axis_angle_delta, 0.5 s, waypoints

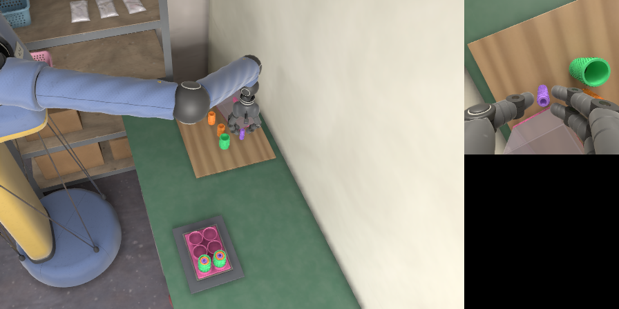R 900 -240 933, -1 0 -100, -89 45 1, 26, tips 0 -23 175, 15 25 177, -15 25 177. Camera 334 -1280 2363, 26 53 -81, 92 -38 5

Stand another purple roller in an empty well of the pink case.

position: 0.0 0.1 -0.1; rotation: 0.03 -0.90 0.43 0.2; gripper: 2.5; thumb: 0.0 0.0 0.1; index: 0.0 -0.2 0.1; middle: 0.0 -0.3 0.1
